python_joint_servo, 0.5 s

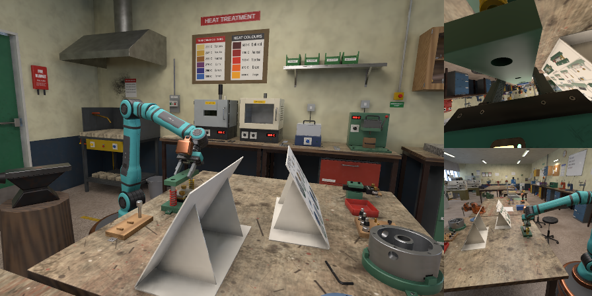R joints -54 0 109 -53 67 95, 560 408 134, 71 -27 -66, 36 93 0, 56. Base. Camera 1662 565 445, -99 2 -17, 1 100 2
arm.servo_j([-0.942, -0.005, 1.898, -0.919, 1.164, 1.655])
arm.gripper.move(0.056)
base.move(0.000, 0.000, 0.000)

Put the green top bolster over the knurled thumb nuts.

arm.servo_j([-0.946, 0.005, 1.934, -0.943, 1.142, 1.700])
arm.gripper.move(0.046)
